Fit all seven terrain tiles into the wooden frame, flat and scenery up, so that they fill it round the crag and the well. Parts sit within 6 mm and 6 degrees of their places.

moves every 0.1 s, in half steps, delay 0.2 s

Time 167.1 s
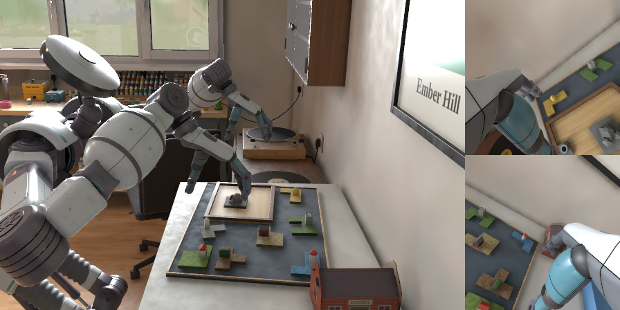C519 R494616528500600500599500485119t521486652i530630654m506630655e409610445 L516621660499600500401499514119t522514652i530370654m506370654e451618759

hold
R500496500 L500496500
R500486500e506500503 L500486500e505504493
R498474500e509494505 L498474500e507500489
R498464500e507484505 L498464500e507488489
R498456500e507476507 L498456500e509482487
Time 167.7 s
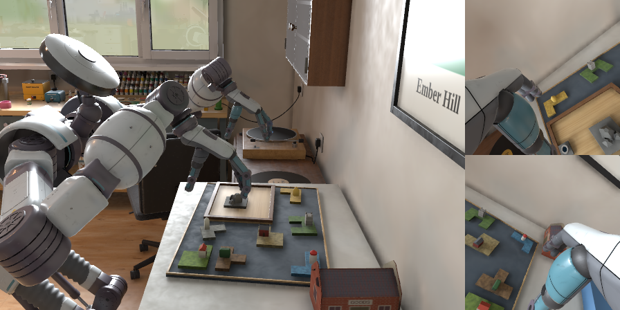C519 R494613528501600500599499485119t521486652i530630654m506630655e410609445 L516618660499600500401499514119t522514652i530370654m506370654e452618758

R500446500e509468509 L500446500e511476485
R500444500500500498500e507464507 L502444500500500498500e511470485
R500456500e505468506 L500456500e505472489
R500464500e502470504 L500464500e501472492
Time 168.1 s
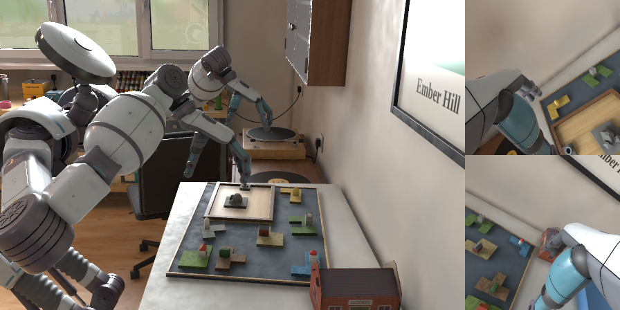C519 R494602528501600500599499485119t521486652i530630654m506630655e411603447 L516607660500600500401500514119t522514652i530370654m506370654e454613755

R500460500e502466504 L500462500e503470492
R500464500e502468504 L500464500e501472492
R500462500e500466504 L500460500e501470492
R500458500e498460504 L500456500e501464494
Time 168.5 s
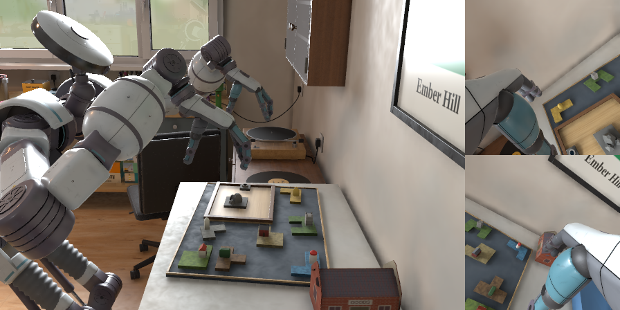C519 R493594528501600500599499485119t521486652i530630654m506630655e412596448 L516599660500600500401500514119t522514652i530370654m506370654e454607753

R500458500e500462504 L500458500e501466494
R500462500e498464504 L500462500e499468494
R500456500e498460504 L500458500e499464494
R500456500e498458504 L500458500e499464494
